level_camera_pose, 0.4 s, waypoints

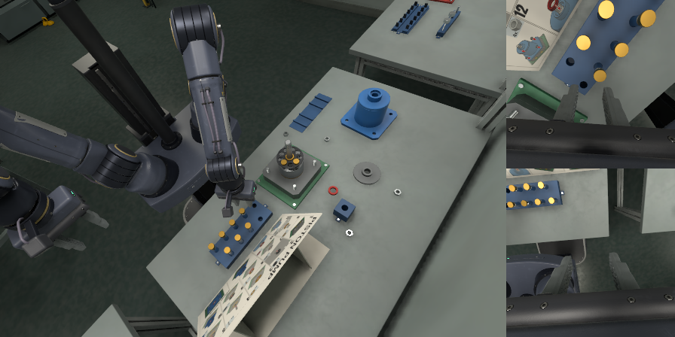R -441 446 151, 0 100 0, -66 0 -75, 50. L -176 726 317, 0 100 0, -99 0 16, 33. Base. Camera 1649, -17 84 51, 98 19 0
R390612288500600500434500425050 L456682329500600500401500516033 B500500500

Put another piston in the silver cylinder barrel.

L452683327500600500402500519033
